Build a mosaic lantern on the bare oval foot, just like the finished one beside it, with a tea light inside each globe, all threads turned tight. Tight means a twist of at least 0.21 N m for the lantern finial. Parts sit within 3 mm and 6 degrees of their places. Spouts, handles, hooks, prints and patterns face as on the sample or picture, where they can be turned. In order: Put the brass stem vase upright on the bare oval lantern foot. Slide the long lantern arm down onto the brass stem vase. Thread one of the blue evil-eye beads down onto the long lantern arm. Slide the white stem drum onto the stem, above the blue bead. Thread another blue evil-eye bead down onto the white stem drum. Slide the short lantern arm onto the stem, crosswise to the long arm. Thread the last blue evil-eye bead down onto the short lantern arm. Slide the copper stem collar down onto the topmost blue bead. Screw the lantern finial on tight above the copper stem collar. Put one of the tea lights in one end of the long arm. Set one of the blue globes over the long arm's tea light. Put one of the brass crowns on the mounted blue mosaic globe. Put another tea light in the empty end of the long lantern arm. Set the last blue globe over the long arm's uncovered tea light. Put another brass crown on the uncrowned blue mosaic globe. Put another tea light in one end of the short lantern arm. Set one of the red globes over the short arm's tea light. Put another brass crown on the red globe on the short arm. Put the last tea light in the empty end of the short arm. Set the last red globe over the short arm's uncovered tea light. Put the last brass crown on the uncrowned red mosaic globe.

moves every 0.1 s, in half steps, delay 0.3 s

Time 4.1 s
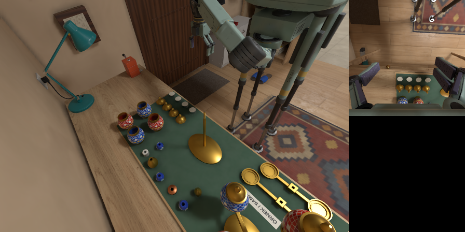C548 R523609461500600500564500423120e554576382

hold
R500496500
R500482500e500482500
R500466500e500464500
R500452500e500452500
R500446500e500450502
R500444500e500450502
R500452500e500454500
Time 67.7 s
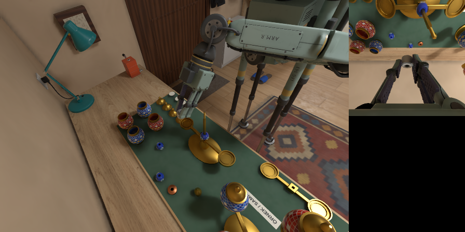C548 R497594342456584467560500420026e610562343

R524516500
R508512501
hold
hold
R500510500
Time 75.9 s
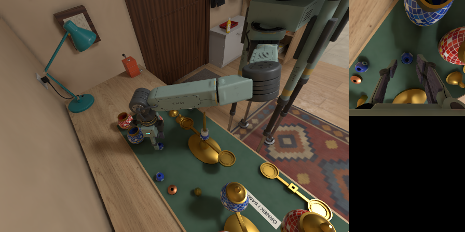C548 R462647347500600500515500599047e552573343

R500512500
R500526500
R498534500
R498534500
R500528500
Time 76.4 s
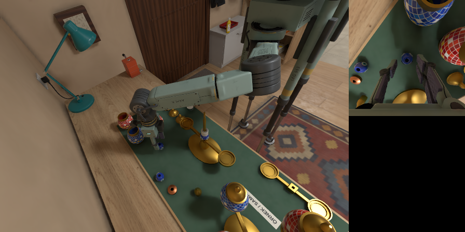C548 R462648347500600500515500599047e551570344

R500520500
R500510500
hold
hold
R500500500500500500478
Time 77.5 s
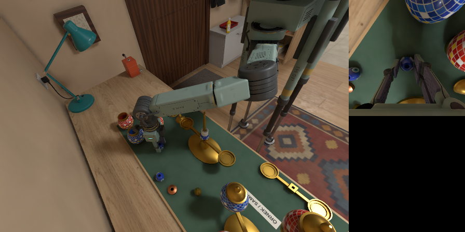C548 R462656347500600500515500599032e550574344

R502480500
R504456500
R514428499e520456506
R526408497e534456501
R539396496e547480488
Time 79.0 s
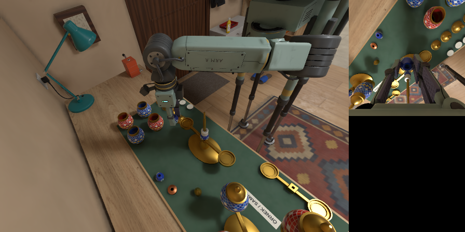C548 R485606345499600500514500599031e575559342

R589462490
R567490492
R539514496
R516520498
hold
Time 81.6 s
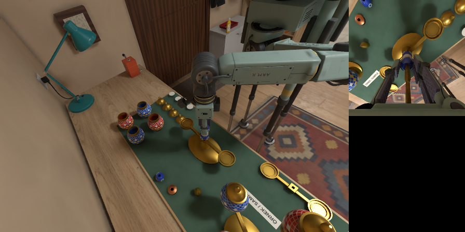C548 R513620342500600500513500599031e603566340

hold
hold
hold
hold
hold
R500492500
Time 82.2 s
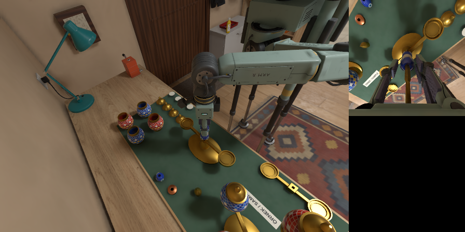C548 R513620342500600500513500599045e603566340

R500476500
R510466499500502500500
R526464498500508500500
R553482495500514500500
R579506494500520500500
R594526485500524500500
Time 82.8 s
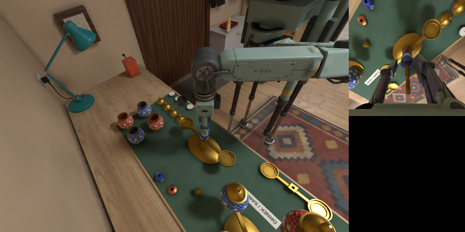C548 R513617341500600500513500599045e603564341

R595532473500526500500
R590536458500526500500
R585538450500526498500
R580538443500526498500
R578538437500526498500
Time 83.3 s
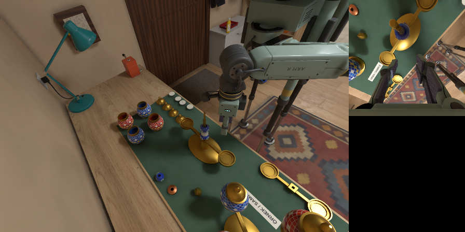C548 R533618338499600500532500595045e623570345

R577538433500524500500
R573536433500524500500
R571538430500526498500
R569538430498526498500
R569540430498524500500
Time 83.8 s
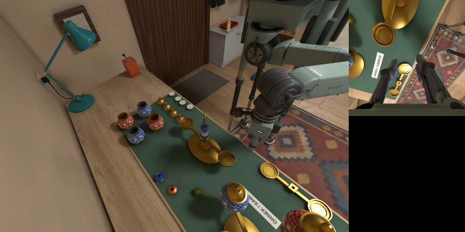C548 R554628323499600500553500585045e639581352

R569542430498524500500
R565544434500524500500
R560546439500524500500
R547546454498518498500
R527540472498512498500
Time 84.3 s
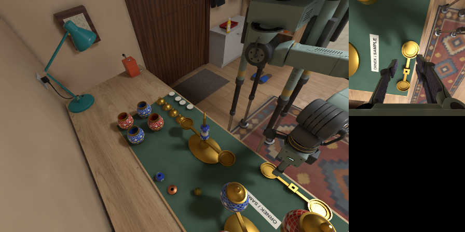C548 R573638305500600501570500571045e647590356

R511526487498506500500
R503512494
hold
hold
hold
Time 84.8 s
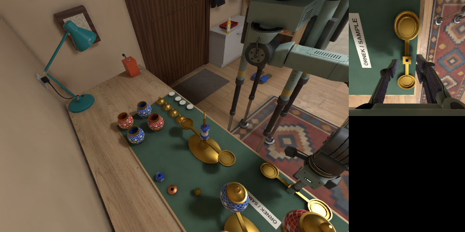C548 R583649295500600501580500560045e648595357

R500510500500500500493
R500520502
R500528502
R500528500
R500524500
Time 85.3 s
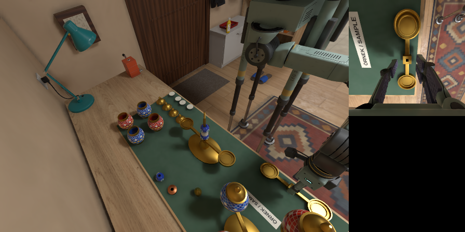C548 R583649295500600500580500560045e648596357

R500516500
R500510500
hold
hold
hold
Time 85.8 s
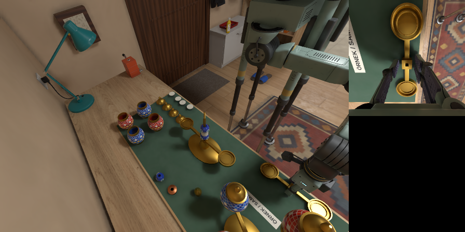C548 R583656295500600500580500560038e648599357

R500498500500500500477
hold
R500500500
hold
hold
hold
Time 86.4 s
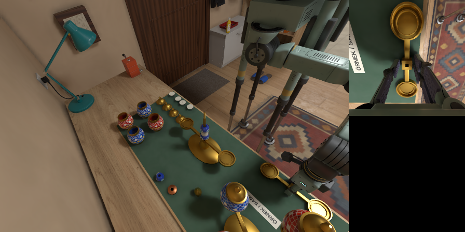C548 R583656295500600500580500560035e648599357

hold
hold
R498490502500498500500
R494472503500494500500
R483448510500486500500
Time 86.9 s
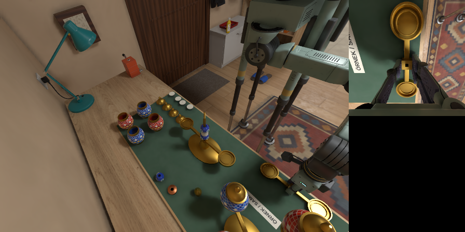C548 R583656295500600500580500560024e648599358

R468426523500476500500
R455418532500468500500
R449420533500464498500
R447426533500464500500
R448426535500462500500e477444490
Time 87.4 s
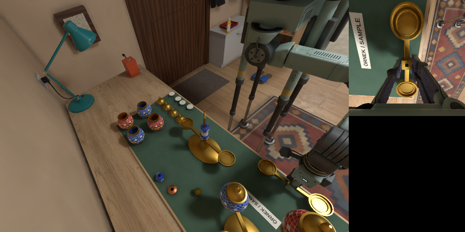C548 R580647297500600500573500568024e648594357

R448426535500462500500e476428496
R448430535500464500500e472432495
R446430535500462502500e470440495
R446434537500462500500e469450493
R444434537500462500500e465452493
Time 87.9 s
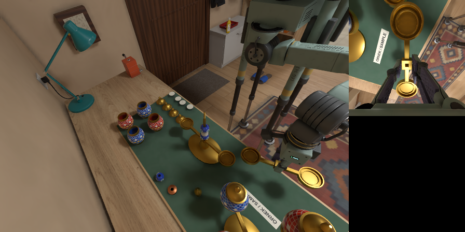C548 R566628306501600500547500588024e642580354

R442438539500462500500e461458490
R440440538500462500500e459466488
R440442540500462500500e457464490
R438446542502462502500e454462494
R436450544502462502500e451466491
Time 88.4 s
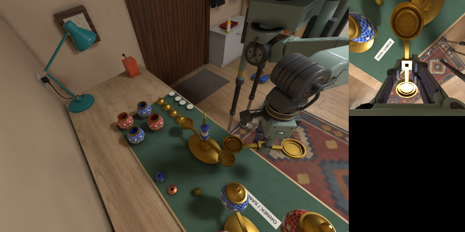C548 R553612315500600500517500598024e633566352

R433454546500462500500e445482483
R433458546500462500500e442488480
R429462547500462500500e439476488
R429466545500464500500e440468496
R431474546500464500500e439484490
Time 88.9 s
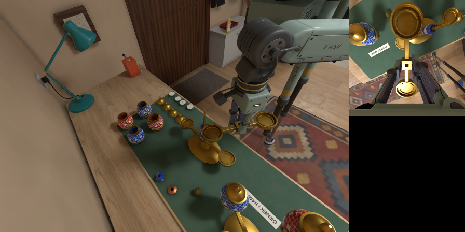C548 R537599326500600500483500599024e620558349

R438482542500464502500e445492491
R451496533500470502500e458492496
R468510523500480500500e475502494
R485514511500490500500e487514489
R494510503
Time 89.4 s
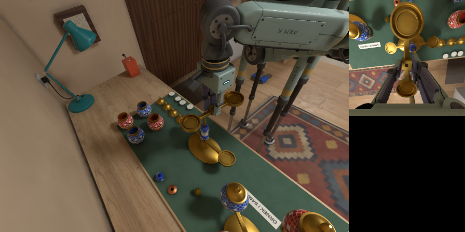C548 R517590339500600500448500585024e604553346

R500502500500498500500
hold
hold
R502506500
R502514500
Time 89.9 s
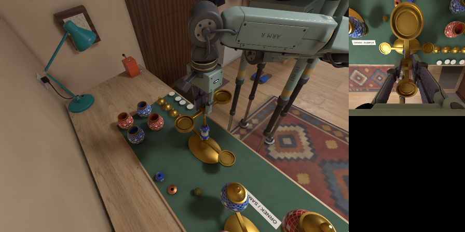C548 R513593342500600500439500580024e600555344

R500518500
R500518500
R500518500
R500520500
R500518500
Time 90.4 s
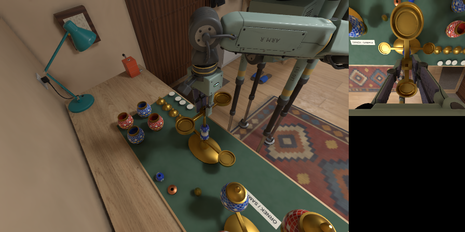C548 R513595342500600500439500580024e601556344

R500518500
R500518500
R500520502
R500524500
R500526500
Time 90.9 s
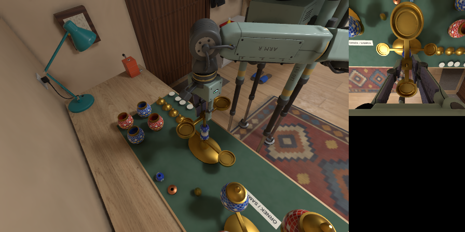C548 R513601342500600500439500580024e601558343

R500534500
R500538502
R502530500
R500518500
R500508500
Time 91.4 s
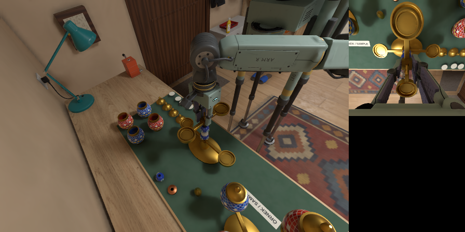C548 R513610342500600500439500580024e602561342

hold
hold
hold
R500498500500500500523
hold
hold
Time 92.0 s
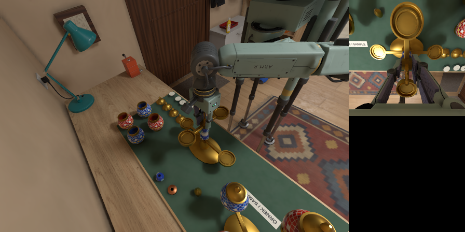C548 R513614342500600500439500580024e603563341

hold
hold
hold
R500492500
R500476500
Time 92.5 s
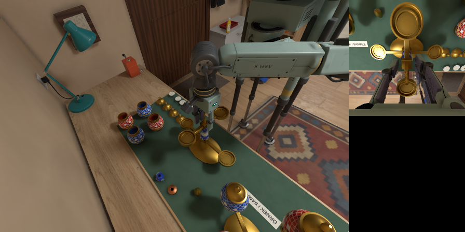C548 R513613342500600500439500580041e603563341

R490460495500494500500
R471454483500486500500
R451458469500476500500
R436464460500470500500
R430474455500466500500
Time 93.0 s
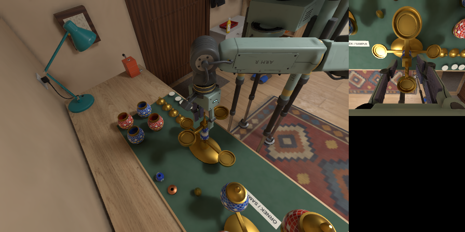C548 R512609341500600500438500579047e602561342

R428484455498464502500
R428498455498462502500
R430508457498462500500
R432520457500464500500
R432532457498464502500
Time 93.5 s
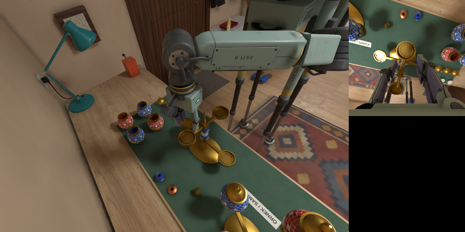C548 R496600331500600501420500559047e584556343

R436544460498464502500
R437554462498462502500
R441568462498464500500
R447582465498466500500
R455594472498468502500
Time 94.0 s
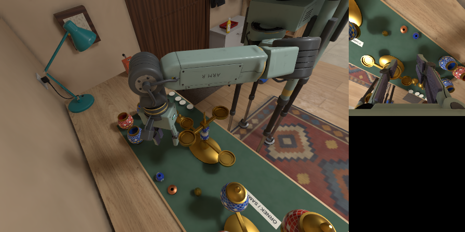C548 R479606321500600501405500530047e565560344

R466602479498472502500
R477604484498476502500
R487600491500482502500
R494584495500486500500
R498560500500492500500
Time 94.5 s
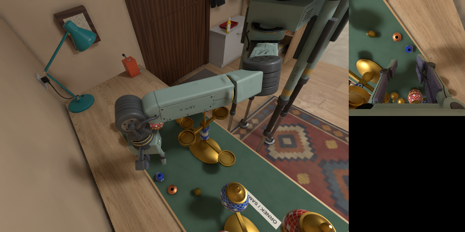C548 R466627313500600500400500500047e550572344

R500536500
R500514500498498502500
hold
R500500500500500500500
hold
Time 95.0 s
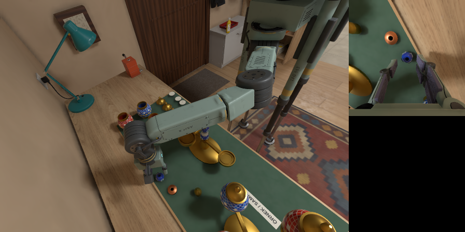C548 R464646311500600500401500489047e549581343

hold
hold
Re497480506
Re493464511
Re491458515
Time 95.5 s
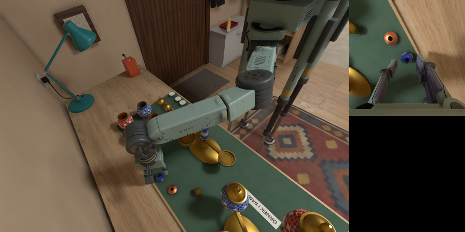C548 R464647311500600500401500489047e549581342

Re491462515
Re491470513
hold
hold
hold
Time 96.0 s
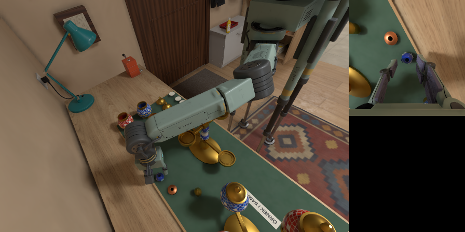C548 R464647311500600500401500489047e547574345

R500512498
R500526498
R498534498
R498534498
R500528500
